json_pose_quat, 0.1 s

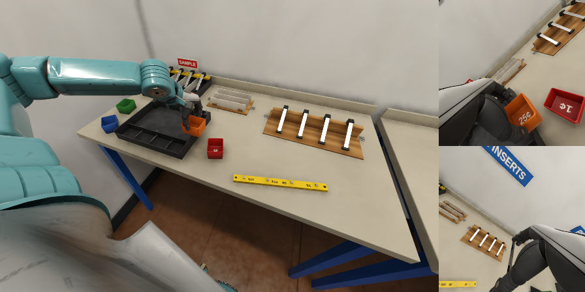R 512 13 487, 0 0 -100, 100 0 0, 96, tips 15 -12 123, 21 106 124, 4 106 125. L 471 402 117, 1 0 -100, -97 -22 -1, 54, tips 15 -11 124, 21 -79 125, 4 -80 125. Base. Camera 139 47 487, 56 40 -72, 58 -81 0
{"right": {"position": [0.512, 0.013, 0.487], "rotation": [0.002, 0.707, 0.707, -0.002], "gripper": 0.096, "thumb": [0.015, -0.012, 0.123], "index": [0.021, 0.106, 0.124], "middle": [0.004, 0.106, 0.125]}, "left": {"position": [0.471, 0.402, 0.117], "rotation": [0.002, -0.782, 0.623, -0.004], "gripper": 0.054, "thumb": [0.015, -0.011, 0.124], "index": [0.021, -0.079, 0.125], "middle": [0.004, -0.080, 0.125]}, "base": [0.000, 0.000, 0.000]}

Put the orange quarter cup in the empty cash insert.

{"left": {"position": [0.427, 0.426, 0.110], "rotation": [-0.001, -0.784, 0.620, 0.002], "gripper": 0.039, "thumb": [0.016, -0.022, 0.123], "index": [0.021, -0.072, 0.125], "middle": [0.004, -0.076, 0.124]}}
